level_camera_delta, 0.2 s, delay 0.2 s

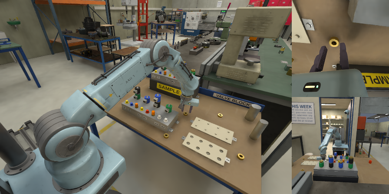R 243 534 663, 0 100 0, -95 0 30, 36. Base. Camera 572, 0 55 84, 100 0 0

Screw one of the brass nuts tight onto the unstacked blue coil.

R501507500500500500500 B500500500
